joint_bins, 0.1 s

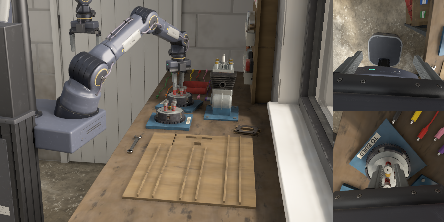R joints 9 59 -11 48 -11 69 -57, 633 -358 97, 0 0 -100, 73 -69 0, 25. L joints -46 28 -6 93 -13 74 46, 377 -20 291, 0 0 -100, 0 -100 0, 110. Torso joints 532. Base. Camera -1390 -1011 668, 90 31 -31, 33 -94 0

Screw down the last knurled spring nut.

131 128 136 128 121 129 88 57 128 128 128 128 128 128 128 255 128 128 128 128
